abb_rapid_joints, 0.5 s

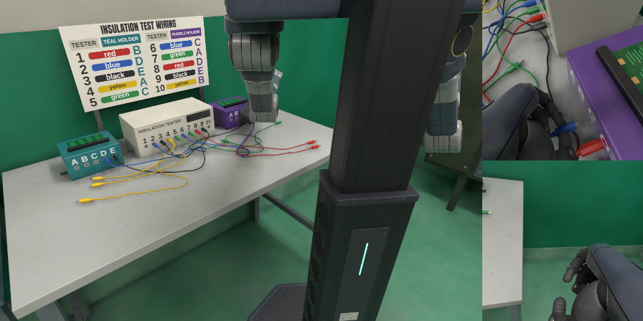R joints 67 29 -32 99 55 -97 -12, 443 -339 154, -4 40 -91, 100 9 0, 12, tips 17 28 106, 17 66 108, 6 43 74, -10 40 66, -21 39 59. L joints -13 47 0 44 -29 -94 147, 626 192 33, 49 1 -87, 54 -79 29, 1, tips 19 -34 106, 19 -56 108, 7 -45 63, -10 -44 56, -22 -42 51. Torso joints 662. Base. Camera -598 273 532, 87 -3 -50, -6 -100 -3
T_ROB_R: MoveAbsJ [67.4,28.8,-32.2,98.9,55.2,-96.9,-12.3], vmax, fine, tool0;
T_ROB_R: g_MoveTo 11.8;
T_ROB_R: Set_thumb [17.3,27.9,106.5];
T_ROB_R: Set_index [17.3,66.1,107.6];
T_ROB_R: Set_middle [6.2,43.4,73.9];
T_ROB_R: Set_ring [-9.7,40.0,66.0];
T_ROB_R: Set_little [-21.1,39.4,59.4];
T_ROB_L: MoveAbsJ [-13.3,47.5,-0.1,44.1,-28.8,-94.0,147.4], vmax, fine, tool0;
T_ROB_L: g_MoveTo 0.9;
T_ROB_L: Set_thumb [18.8,-34.4,106.3];
T_ROB_L: Set_index [18.5,-55.9,108.2];
T_ROB_L: Set_middle [6.6,-44.8,62.6];
T_ROB_L: Set_ring [-10.3,-43.7,55.8];
T_ROB_L: Set_little [-21.8,-41.7,50.7];
Set_torso [661.7];
Set_base [0.0,0.0,0.0];

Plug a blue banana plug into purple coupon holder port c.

T_ROB_R: MoveAbsJ [67.3,28.8,-32.2,98.9,55.2,-96.9,-12.2], vmax, fine, tool0;
T_ROB_R: g_MoveTo 12.1;
T_ROB_R: Set_index [17.4,66.2,107.6];
T_ROB_R: Set_middle [6.1,43.8,73.4];
T_ROB_R: Set_ring [-9.9,40.2,65.8];
T_ROB_R: Set_little [-20.9,39.5,59.5];
T_ROB_L: MoveAbsJ [-12.0,50.3,0.0,39.5,-28.8,-91.8,147.0], vmax, fine, tool0;
T_ROB_L: g_MoveTo 0.0;
T_ROB_L: Set_thumb [19.8,-45.4,100.5];
T_ROB_L: Set_index [20.6,-45.8,102.7];
T_ROB_L: Set_middle [6.6,-44.8,62.7];
T_ROB_L: Set_ring [-10.4,-43.8,55.6];
T_ROB_L: Set_little [-21.8,-42.3,50.1];
